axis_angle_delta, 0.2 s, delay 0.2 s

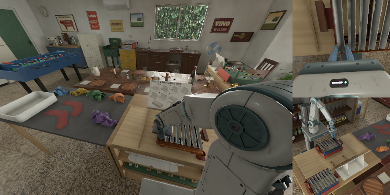R 390 144 148, 23 -1 -97, -2 -100 0, 23. Base. Camera 10 167 726, 79 16 -59, 20 -98 0

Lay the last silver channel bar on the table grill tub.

position: 0.0 -0.1 -1.0; rotation: 0.16 -0.98 0.08 0.8; gripper: 1.0
base: 0.0 0.0 0.0
